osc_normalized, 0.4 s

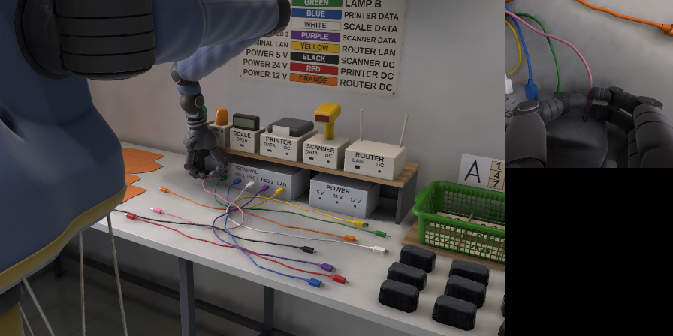R 838 37 32, 10 -15 -98, 1 99 -15, 4, tips 0 -15 158, 15 11 159, -15 13 160. Base. Camera -550 -763 662, 85 39 -35, 42 -91 0

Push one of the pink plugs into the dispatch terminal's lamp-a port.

[-0.006, 0.001, -0.001, 0.000, 0.000, 0.000, 0.80, 0.000, -0.112, 0.047, 0.000, 0.109, 0.038, 0.000, 0.101, 0.034, 0.000, 0.000, 0.000]
